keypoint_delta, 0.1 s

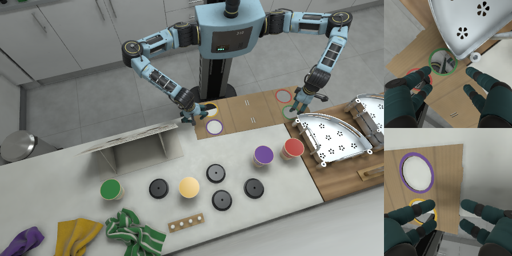R 7 1044 531, 25 97 6, -95 25 -19, 36, tips 19 -26 111, 19 26 111, -19 26 111, -19 -26 111. L 507 983 565, 2 100 0, -44 1 -90, 58, tips 19 38 129, 19 -37 131, -19 -37 131, -19 37 131. Base. Camera 1087, -1 91 41, 100 2 0

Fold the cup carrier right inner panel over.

R500500500505499501496501499t500500500i500500500m500500500r500500500 L453511516471500509530499493t500505500i500494499m500494499r500506499 B500500500
